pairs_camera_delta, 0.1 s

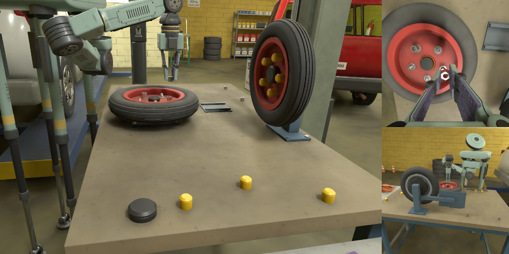R -76 -191 1030, -3 93 36, 96 -7 26, 16. Base. Camera 357, 3 -93 -35

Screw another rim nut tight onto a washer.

position x=-29 y=+8 z=-40 rotation rx=+0.2 ry=-8.8 rz=-3.4 grip=-6 | base forward=+0 left=+0 turn_left=+0.0
